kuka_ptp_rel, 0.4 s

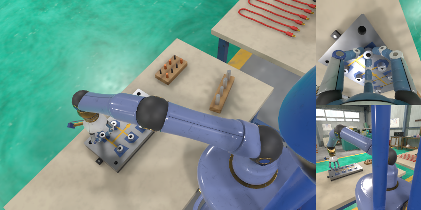R joints -35 60 -27 66 27 60 76, 611 220 903, 0 1 -100, 35 -94 -1, 24, tips 0 -19 145, 17 10 145, -18 10 146. Torso joints 586. Base. Camera -5 428 1965, 41 -36 -84, -76 -64 -10

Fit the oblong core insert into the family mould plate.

PTP_REL {A1 0.22, A2 -3.78, A3 -0.89, A4 1.00, A5 -1.02, A6 2.72, A7 0.17}
GRIP(30.0)
SET_thumb({thumb_x 0.0, thumb_y -3.7, thumb_z 0.6})
SET_index({index_x 4.3, index_y 2.5, index_z 1.0})
SET_middle({middle_x -3.8, middle_y 2.3, middle_z 0.1})
